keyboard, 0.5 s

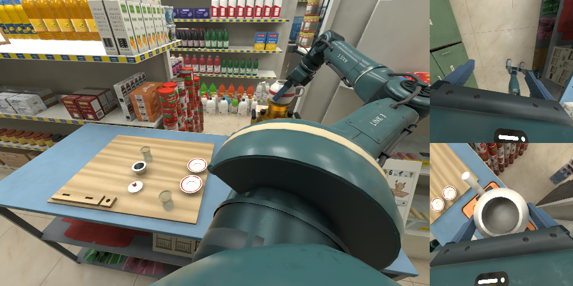R 276 248 657, -36 86 36, 62 -6 78, 105. L -545 248 -223, 0 100 0, 45 0 89, 110. Base. Head -63 38. Camera 1381, 0 62 79, 100 0 0

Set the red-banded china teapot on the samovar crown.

R> f7 x9
